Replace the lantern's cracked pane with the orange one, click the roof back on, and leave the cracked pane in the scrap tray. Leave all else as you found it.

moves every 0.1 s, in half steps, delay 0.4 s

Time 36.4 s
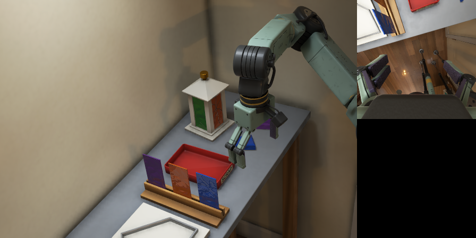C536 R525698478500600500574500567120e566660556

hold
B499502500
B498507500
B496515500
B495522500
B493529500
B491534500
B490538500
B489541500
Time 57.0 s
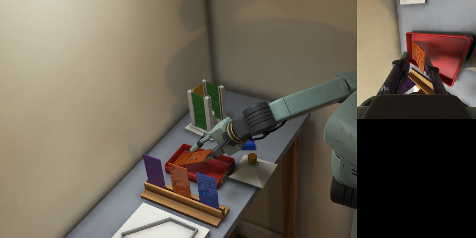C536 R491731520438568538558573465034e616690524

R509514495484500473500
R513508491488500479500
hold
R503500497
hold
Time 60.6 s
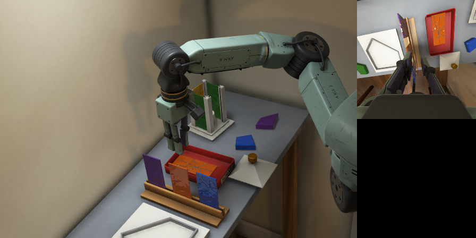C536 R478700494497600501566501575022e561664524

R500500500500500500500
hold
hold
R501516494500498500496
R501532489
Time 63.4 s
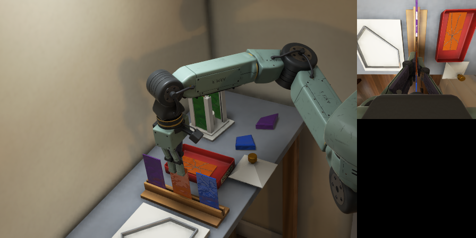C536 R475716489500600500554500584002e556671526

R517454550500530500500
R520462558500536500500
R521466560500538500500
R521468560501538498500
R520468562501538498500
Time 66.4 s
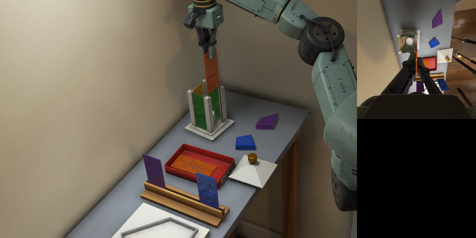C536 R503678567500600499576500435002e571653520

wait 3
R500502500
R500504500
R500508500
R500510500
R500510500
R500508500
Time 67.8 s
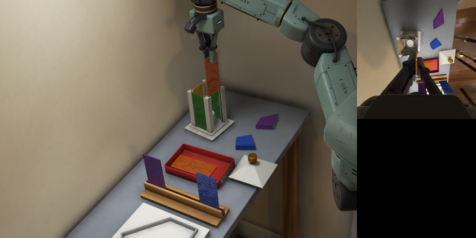C536 R503682568500600500575500434002e572654521

R500538500
R500558500
R500566500
R500568500
R500570500
R500568500
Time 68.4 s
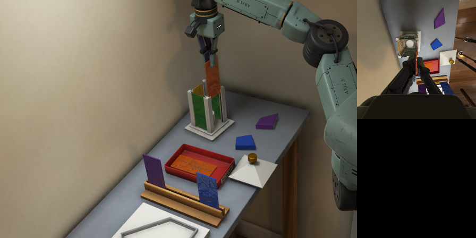C536 R503685568500600500575500434002e574656522

R500568500
R500556500
R500544500
R498528499
R500520500
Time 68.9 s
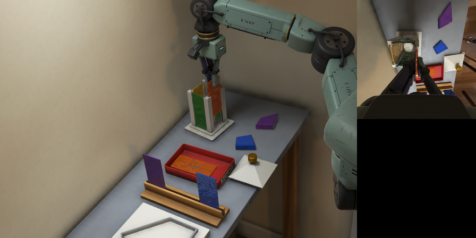C536 R503704568500600500575500434002e580664526

R500510500
R500504500500500500513
hold
hold
hold
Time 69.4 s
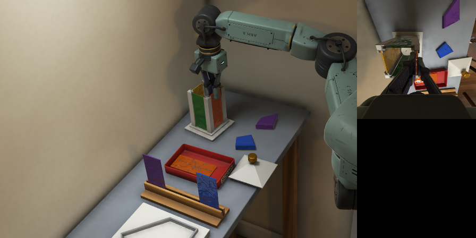C536 R503714568500600500575500434002e582668528

hold
hold
hold
hold
R500480500
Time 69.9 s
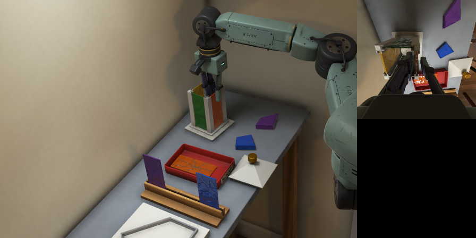C536 R503715568500600500575500434019e582669528

R500460500
R500444496
R502444490500500500529
R509460476500498500500
R518476460500496500500e532478488
R528492434498494499500e555480486
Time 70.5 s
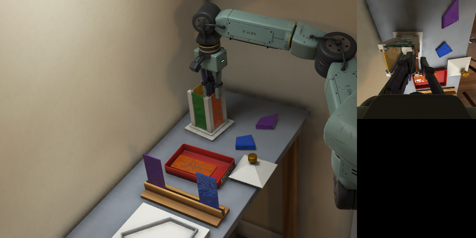C536 R503712568500600500575500434019e582667527

R536498413498492499500
R542506398498492499500
R545514393500492500500
R545528393497490501500
R544540395497490501500
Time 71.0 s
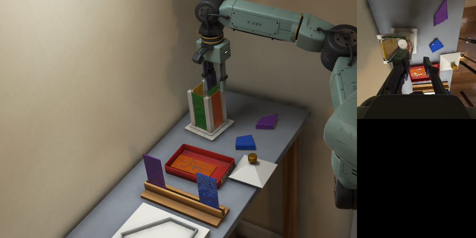C536 R506702560500600500576500436038e587661524

R542550398498492499500
R540554404498492499500
R533550418496492498500
R528544434
R517536457498496499500
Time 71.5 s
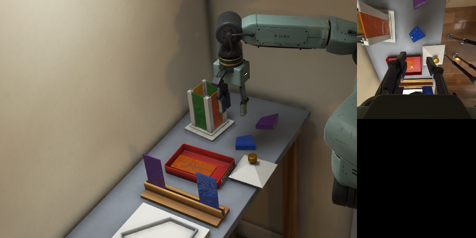C536 R517707534499600501581501442048e606660520

R509530476
R504518491
R502508496497500501500
R500500500
hold
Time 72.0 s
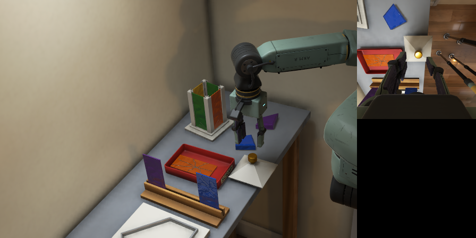C536 R525718515500600501584500446048e615664517

hold
hold
R498516499500500500492
R498532499
R498548499
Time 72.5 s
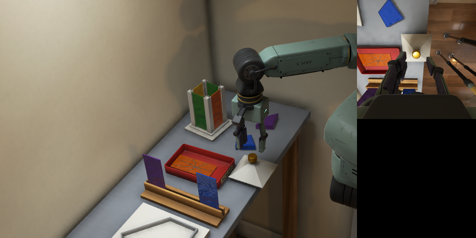C536 R526721514500600500585500447048e616665517

R500552500e496512505
R498546499e496510505
R500534500
R500520500
hold
hold
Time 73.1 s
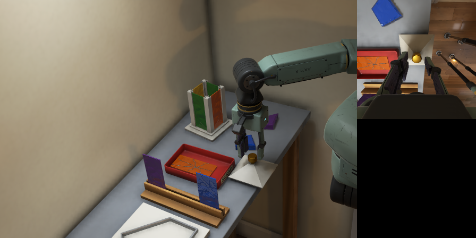C536 R525730513500600500585500447040e615668519

R500498500500500500460
hold
hold
hold
hold
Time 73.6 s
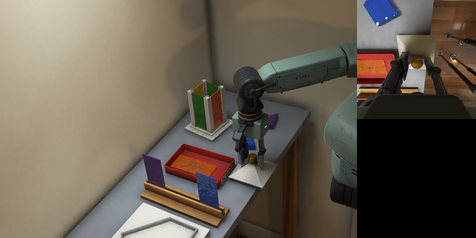C536 R525735513500600500585500447040e615670519

hold
hold
hold
hold
hold
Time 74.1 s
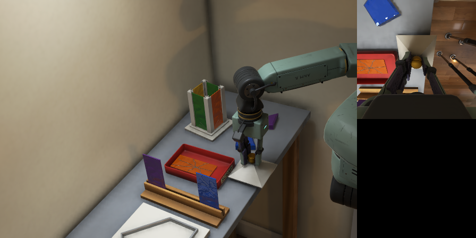C536 R525734514500600500585500447025e615670519

R500484500
R500462500
R500436500
R499418502
R496404509
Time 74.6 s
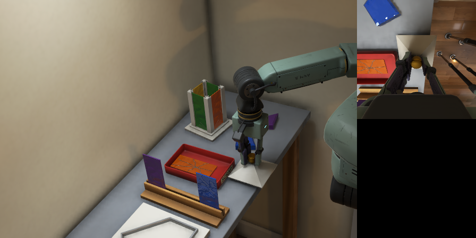C536 R525734513500600500585500447024e615670519

R490398517
R483398532501502498500
R477410545501504498500
R469420563500506500500
R464436578500506500500
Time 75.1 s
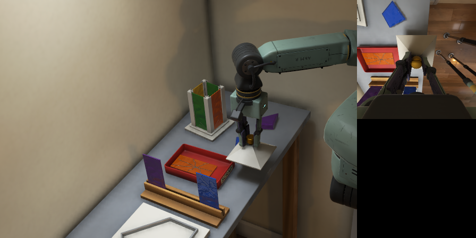C536 R525715515500600500585500447024e615663517

R459456589500508500500
R455474594503508499500
R452486599504508500500
R452496599504508502500
R453500602502508501500
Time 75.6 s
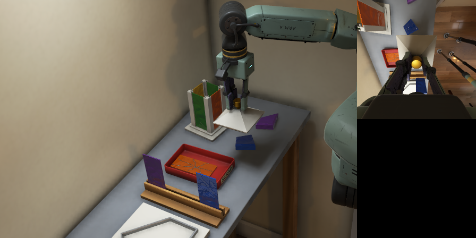C536 R518695529500600499583499444024e606656517

R453502602502508501500
R454502596503506499500
R457504588504506500500
R466506570504506502500
R475508555
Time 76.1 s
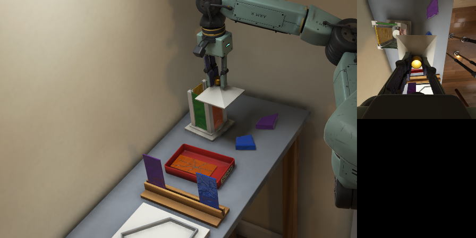C536 R507692552500600499579499438024e588656522

R485514533
R492520518503502499500
R497516507
hold
hold
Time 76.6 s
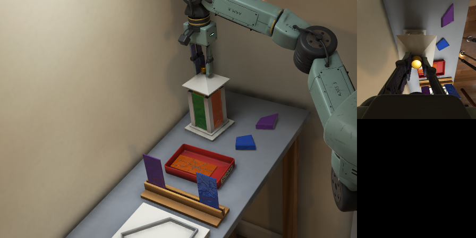C536 R497693573500600499575500434024e568660524

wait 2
R500502500
R500506500
R502508501
R502510501
R501512498
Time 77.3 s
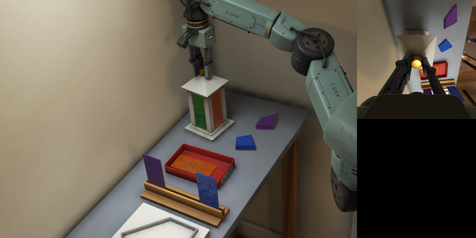C536 R496695574500600500575500434024e566661524

R501512498
R500510500
R500510500
R498510499
R498516499
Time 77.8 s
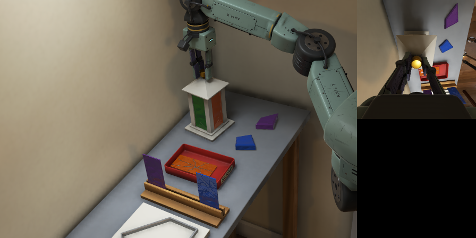C536 R496698574500600500575500434024e567662525

R499520502
R499524502
R499530502
R499534502
R500536500
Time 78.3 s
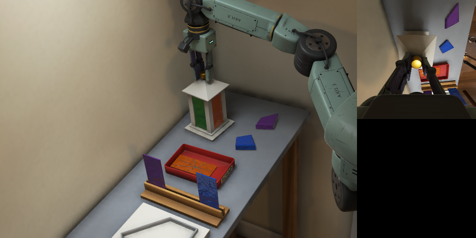C536 R497699574500600500575500434024e568663525

R500540500
R498540499
R499502502500500500500
R497502501498500499500
hold
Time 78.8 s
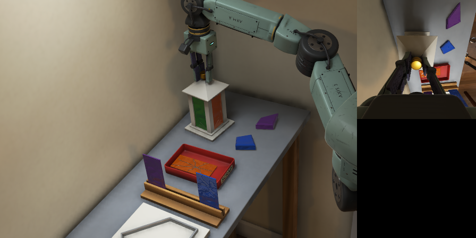C536 R497700574499600502575501434024e569664526

hold
hold
hold
R498498499498500499500
R498494499
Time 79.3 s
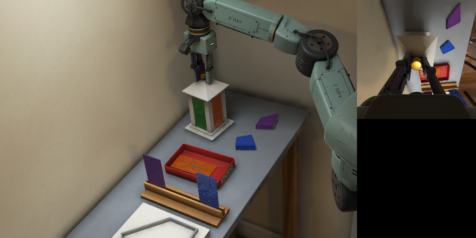C536 R497700574500600501575501434024e569664525

hold
hold
hold
R500498500500500500500
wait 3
R500500500
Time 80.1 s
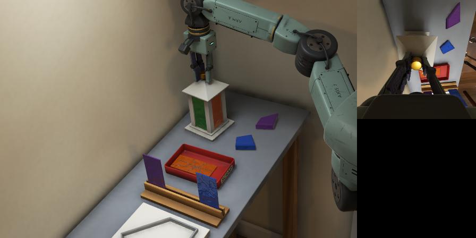C536 R497700574500600501575501434024e569663525

hold
hold
hold
R500500500500500500516
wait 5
R500496500500500500520
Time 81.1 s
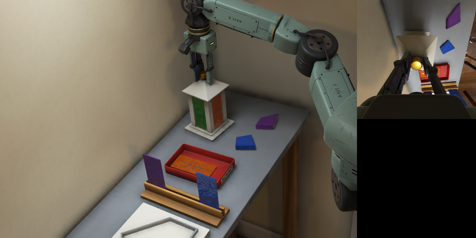C536 R497700574500600501575501434033e569663526

R500478500498500499500
R500456500
R503438495
R508432486
R522432477
R530440468
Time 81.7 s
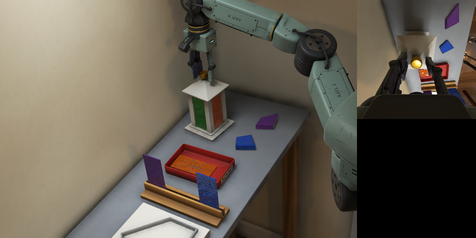C536 R497697574500600500575500434048e568663525

R529454469
R520470476
R509486489
hold
hold
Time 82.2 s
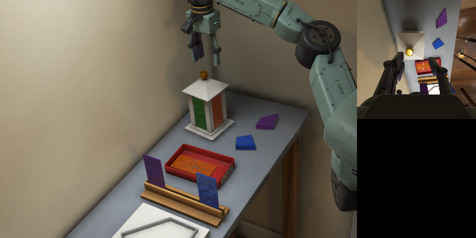C536 R501681569500600500575500434060e569655522

R500500500
hold
hold
hold
hold
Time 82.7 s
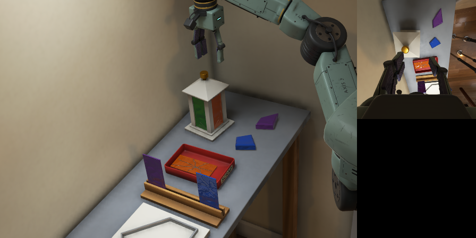C536 R503678567500600500575500434060e572653521

hold
hold
hold
hold
hold
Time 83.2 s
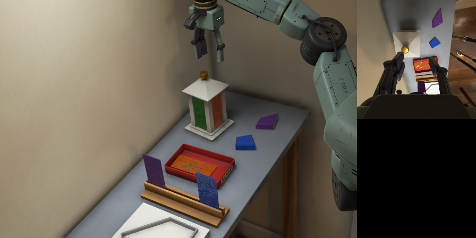C536 R503678567500600500575500434060e572653521

hold
hold
hold
hold
hold
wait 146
done
